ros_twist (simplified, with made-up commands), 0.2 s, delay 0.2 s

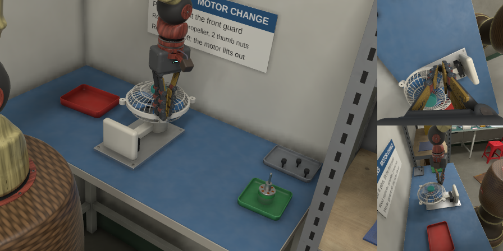R 525 36 933, -2 1 -100, -98 20 2, 11. Base. Camera -216 -705 1565, 63 56 -54, 70 -71 9

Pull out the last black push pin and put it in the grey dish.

twist: {linear: {x: 0.014, y: -0.026, z: 0.092}, angular: {x: -0.02, y: 0.01, z: -0.13}}
gripper: {position: 0.000}
cmd_vel: {linear: {x: 0.000, y: 0.000}, angular: {z: 0.00}}
